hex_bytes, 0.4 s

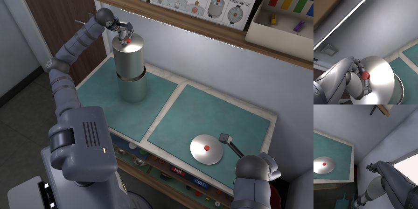R 301 678 238, 0 100 0, 86 0 52, 96, tips 15 -12 123, 21 106 124, 4 106 125, -13 107 122, -28 104 102. L -143 699 910, 3 100 2, -44 3 -90, 10, tips 17 -30 107, 17 -64 109, 6 -45 63, -10 -43 56, -22 -42 51. Base. Camera 1113, 1 80 59, 100 -1 0

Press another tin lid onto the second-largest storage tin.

80080080080080080000080080080080080080080080080080080080080080080080080C7FA800800800FFF800800800800800800800800800800800800800800800800800800
